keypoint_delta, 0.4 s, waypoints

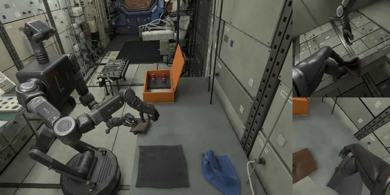R -32 645 751, 0 100 0, 98 0 19, 42, tips 15 18 124, 24 75 125, 7 75 125, -10 40 66, -21 39 60. L -132 785 876, 89 21 -40, -19 98 9, 8, tips 14 -29 126, 21 -51 126, 6 -52 127, -11 -43 56, -22 -42 51. Base. Camera 797, -4 55 84, 100 7 0

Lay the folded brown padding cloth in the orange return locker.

R501500500504501500496501499t500500500i500500500m500500500r500500500l500500500 L501462513493510497493526496t504469489i499515495m499515492r500500500l501501501 B500500500
